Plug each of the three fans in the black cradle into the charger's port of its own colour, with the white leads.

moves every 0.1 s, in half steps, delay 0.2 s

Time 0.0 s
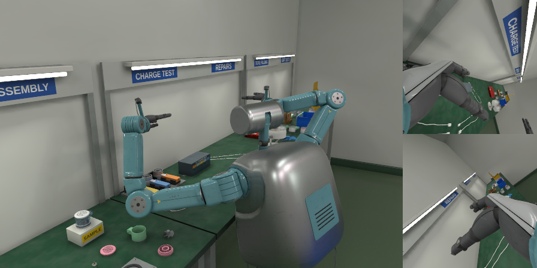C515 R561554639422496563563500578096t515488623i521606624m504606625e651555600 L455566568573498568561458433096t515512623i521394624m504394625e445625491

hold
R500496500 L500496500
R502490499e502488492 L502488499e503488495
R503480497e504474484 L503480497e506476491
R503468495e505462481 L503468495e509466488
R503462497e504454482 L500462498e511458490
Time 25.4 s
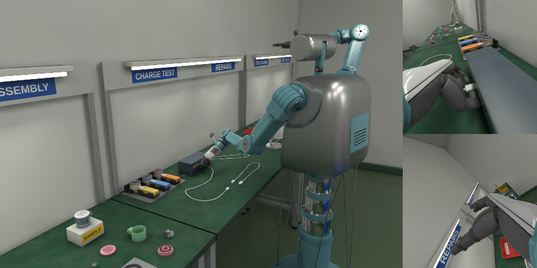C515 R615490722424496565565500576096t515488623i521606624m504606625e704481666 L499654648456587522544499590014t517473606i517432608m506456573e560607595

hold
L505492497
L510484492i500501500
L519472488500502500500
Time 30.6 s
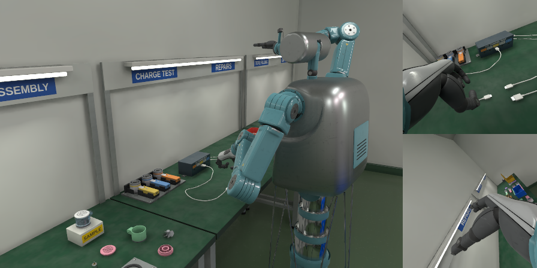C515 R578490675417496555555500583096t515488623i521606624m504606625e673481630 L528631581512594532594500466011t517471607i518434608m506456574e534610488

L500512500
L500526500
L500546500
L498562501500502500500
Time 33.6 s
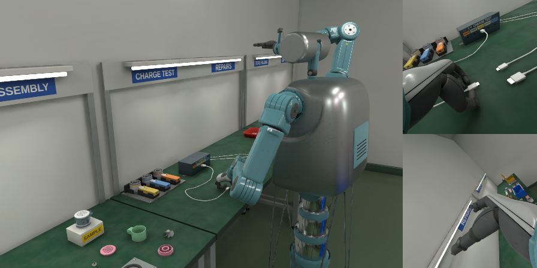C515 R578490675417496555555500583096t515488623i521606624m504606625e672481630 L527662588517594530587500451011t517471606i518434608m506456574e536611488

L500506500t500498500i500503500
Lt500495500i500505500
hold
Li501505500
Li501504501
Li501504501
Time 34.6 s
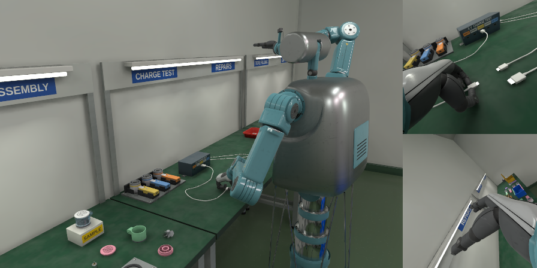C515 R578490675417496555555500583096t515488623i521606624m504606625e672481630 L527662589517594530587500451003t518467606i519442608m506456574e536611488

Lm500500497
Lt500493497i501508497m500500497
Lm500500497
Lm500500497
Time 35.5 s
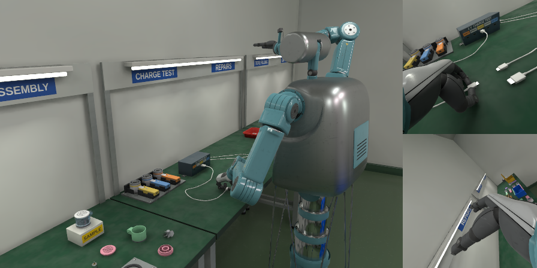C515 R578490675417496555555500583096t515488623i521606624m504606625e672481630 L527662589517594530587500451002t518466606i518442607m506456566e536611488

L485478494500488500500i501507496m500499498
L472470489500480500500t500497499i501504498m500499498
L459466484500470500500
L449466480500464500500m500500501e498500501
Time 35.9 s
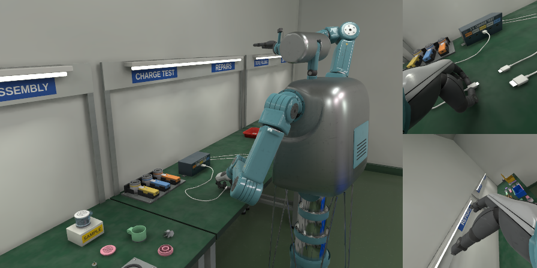C515 R578490675417496555555500583096t515488623i521606624m504606625e672481630 L525659588515594531590500456002t518466606i518442608m506455563e537611488

L445466479500462500500m500500501
L442468476500460502500
L442474476500460502500
L440484476500460502500
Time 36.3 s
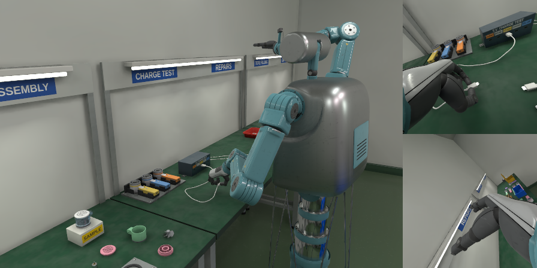C515 R578490675417496555555500583096t515488623i521606624m504606625e672481630 L514651583507594534598500481002t518466606i519442608m506455563e537612489

L438494475500460502500
L436498475500462502500e498504518
L436500475500462502500e493502519
L436500475500460502500e494502523
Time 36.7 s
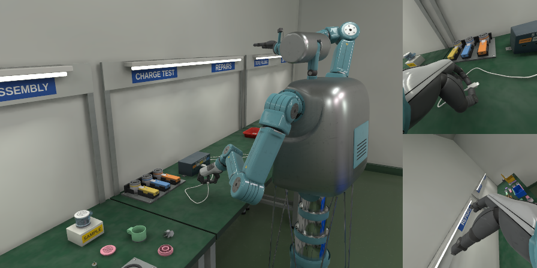C515 R578490675417496555555500583096t515488623i521606624m504606625e672481630 L501649578496594534599501510002t518466606i519442608m506455563e537613492

L436500475500460502500
L436500475500460502500
L436502477500460502500
L436506477500460502500
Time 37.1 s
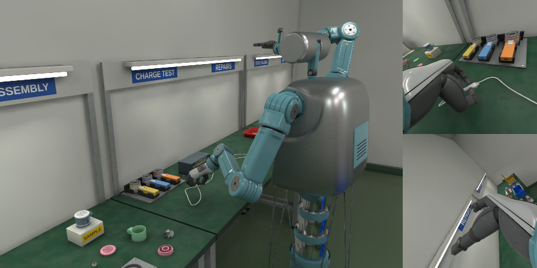C515 R578490675417496555555500583096t515488623i521606624m504606625e672481630 L487649572485594531592502538002t518466606i519442608m506455563e536613497

L436508477500462502500
L438512475498462501500
L438516475498460501500e480492542
L440518477500462502500e477488544
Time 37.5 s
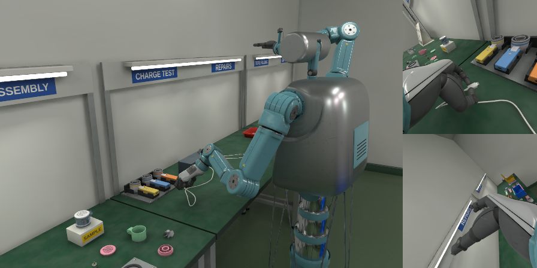C515 R578490675417496555555500583096t515488623i521606624m504606625e672481630 L472650567476594526578502563002t518466606i519442608m506455563e534613506

L442518478500464502500t501496498i501505497e477486544
L451514482500470502500t501497499i501504498
L464510487500478500500t501496498i501505497
L479506493500486500500t500497499i500504498m500500499
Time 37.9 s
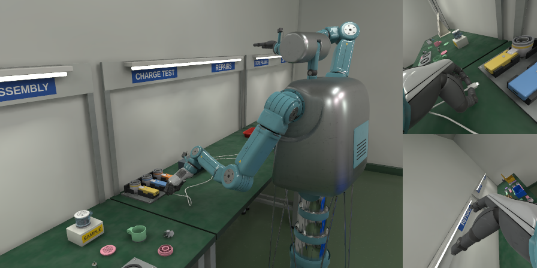C515 R578490675417496555555500583096t515488623i521606624m504606625e672481630 L460654562470594517558504582002t518466606i519442608m506455563e530611515

hold
hold
Lm500500501
hold
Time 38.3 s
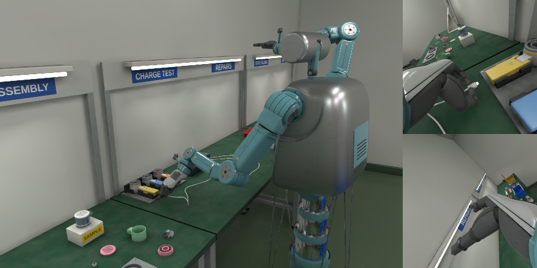C515 R578490675417496555555500583096t515488623i521606624m504606625e672481630 L456655561468594515550503586002t518466606i518442608m506455563e528610518

L498500500
L491500504500502500500
L482498508502504499500
L476500513502504499500
L474500512
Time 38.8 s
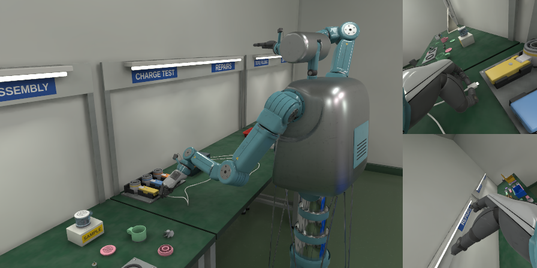C515 R578490675417496555555500583096t515488623i521606624m504606625e672481630 L455655561468594515551503586002t518466606i518442608m506455564e527609518

L481500512
L486500507
L493500504
L495500505
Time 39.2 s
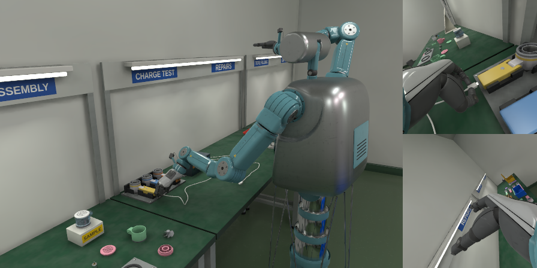C515 R578490675417496555555500583096t515488623i521606624m504606625e672481630 L450655564469594516552502585002t518466606i518442608m506455564e525607522

hold
Lt501496498i501505497
Lt501495498i501506497m500500499
Lt501494497
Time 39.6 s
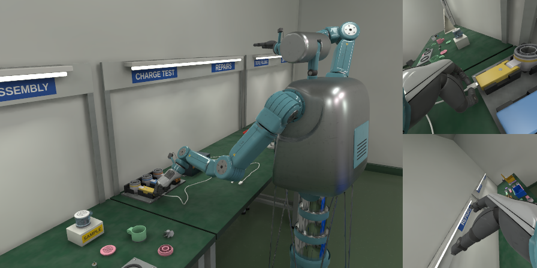C515 R578490675417496555555500583096t515488623i521606624m504606625e672481630 L449655564469594516552502585002t517466606i518442608m506455564e525606522

Li501507496
Lt502487493i503513492m500500501
L498500501t504479487i505520485
Lt504476484i506522483
L495498503500500498500t504475483i506524482
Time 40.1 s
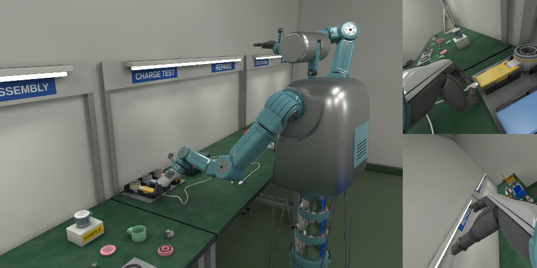C515 R578490675417496555555500583096t515488623i521606624m504606625e672481630 L449655564469594516552502585002t517466606i518442608m506455564e525606522

L493498504500498498500m500500499
L490498506499496498500
L490498508
L489498510500498500500
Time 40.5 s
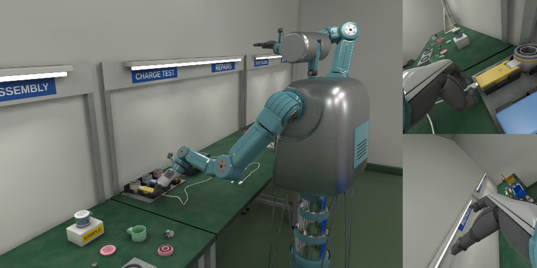C515 R578490675417496555555500583096t515488623i521606624m504606625e672481630 L449655564470594515551502586002t517465606i518442608m506455563e524606524

L489498510
L492498508500500500500
hold
Lt506477485i506524479
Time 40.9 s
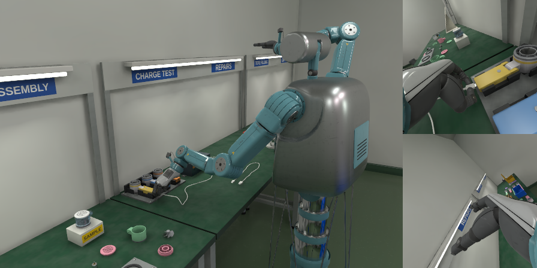C515 R578490675417496555555500583096t515488623i521606624m504606625e672481630 L448655565470594515550502586000t516464605i518442609m506455563e524605525

hold
L495498505500500500500
L492498506499498498500
L492498506499494498500
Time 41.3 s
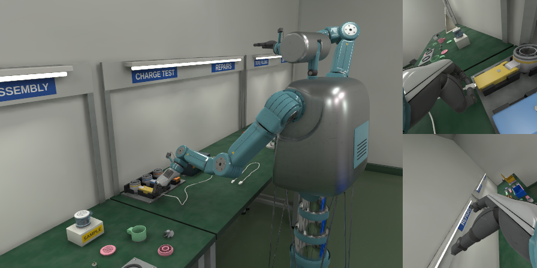C515 R578490675417496555555500583096t515488623i521606624m504606625e672481630 L448655565471595514550502587000t516464605i518442609m506455563e523605525

L494498509506494508500
L494500509512494517500
L492500508506494510500
L490498508497492497500
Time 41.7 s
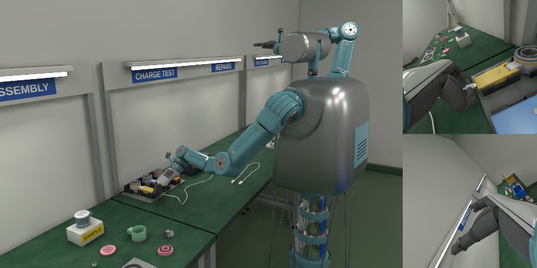C515 R578490675417496555555500583096t515488623i521606624m504606625e672481630 L448655565466593516546502589000t515464605i518442609m506455563e524605526

L489496510501494502500
L490498508509498514500
L488496507506500510500t507478486
L488496507499500498500
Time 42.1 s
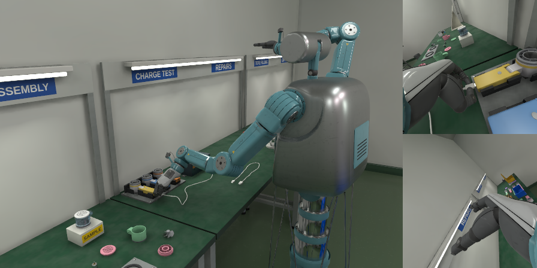C515 R578490675417496555555500583096t515488623i521606624m504606625e672481630 L448655565462591516542502591000t515464605i518442609m506455563e525605527

hold
hold
L488494507
hold
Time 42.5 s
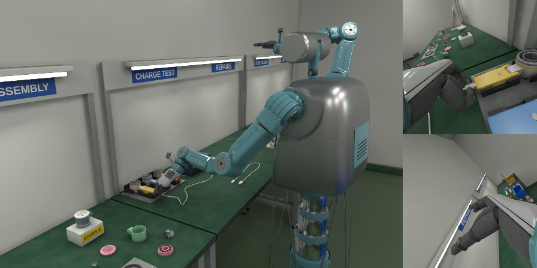C515 R578490675417496555555500583096t515488623i521606624m504606625e672481630 L448655565464592515542502591000t515464605i518442609m506455563e525605528

hold
L488496509500498500500
L488494509500494500500
L487494511500494500500t506477485i506524481
hold
L486494509
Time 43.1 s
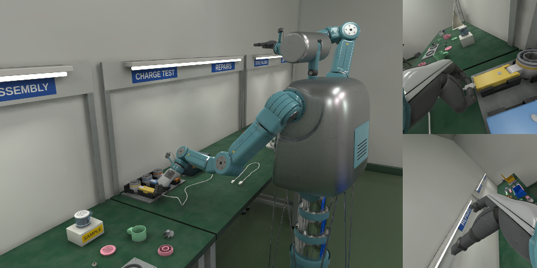C515 R578490675417496555555500583096t515488623i521606624m504606625e672481630 L448655566464592513540502592000t515463604i518442608m506455563e524604530

hold
hold
hold
L493496504
L498498500t505483490i504519487
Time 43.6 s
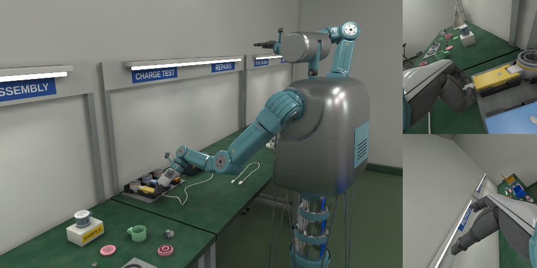C515 R579490675417496555555500583096t515488623i521606624m504606625e672481630 L448655566464592513539502592000t514463604i518442608m506455563e524603530

L499500498t501494497i501507496
Lt499500500i500499500
Lt500501500
Lt500502500i500499500
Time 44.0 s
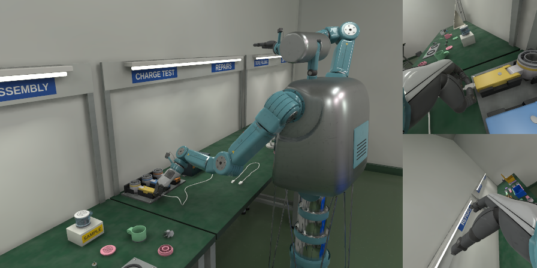C515 R578490675417496555555500583096t515488623i521606624m504606625e672481630 L448655565463592514539502592001t514464605i518441609m506455563e524604529

Lt501503501i500499500
Lt500506501i499494499m500501502
Lt502507501i499493499m500501505
Lt502504501i499496499m500502507
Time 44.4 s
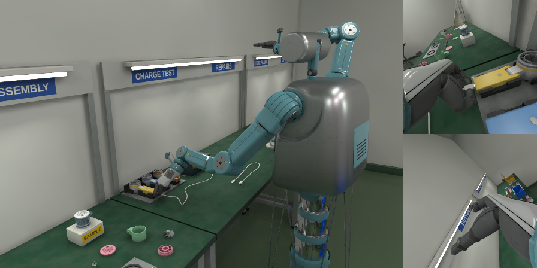C515 R578490675417496555555500583096t515488623i521606624m504606625e672481630 L447655566463592514539502592006t514467605i518438609m507455563e524604529

Lt503501501i500499500m500501507
Li500501500m500500506
L504500499
L507500497
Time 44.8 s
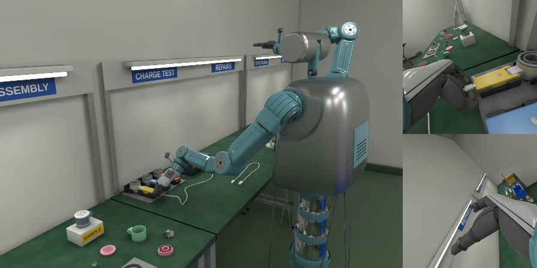C515 R578490675417496555555500583096t515488623i521606624m504606625e672481630 L447655566463592514539502592011t517471606i517434608m507457572e524604529

Lm500500501
L500500498
hold
hold
L502502499503504503500
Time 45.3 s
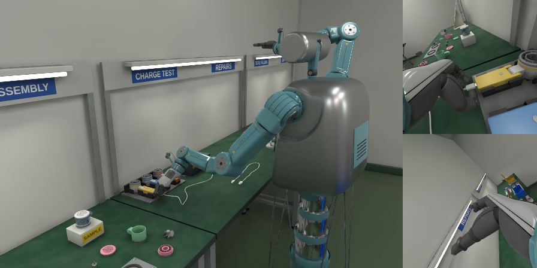C515 R578490675417496555555500583096t515488623i521606624m504606625e672481630 L448655565463592514539502592010t517471607i517435608m507457574e525605528

L505504495505508505500
L508506494505512505500
L507504496505512505500
L504502499503508503500
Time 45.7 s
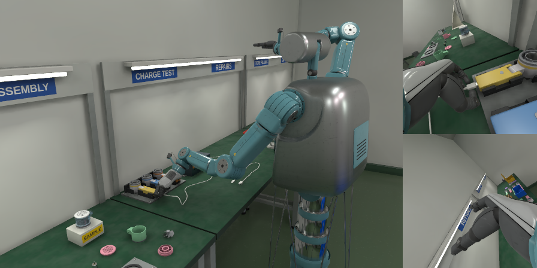C515 R578490675417496555555500583096t515488623i521606624m504606625e672481630 L449656564462591518544501590010t517471607i517435608m507457574e527607524

hold
hold
Lt500498500i500503500
L500500498t500495500i500505500
Li500505500
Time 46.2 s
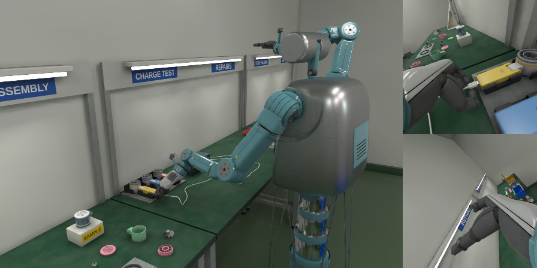C515 R578490675417496555555500583096t515488623i521606624m504606625e672481630 L450656565461590521547500588010t517471607i517435608m507457574e528608522

Li500505500
Li500505500
Lt500499500i501505500
Lt501498498i501504497
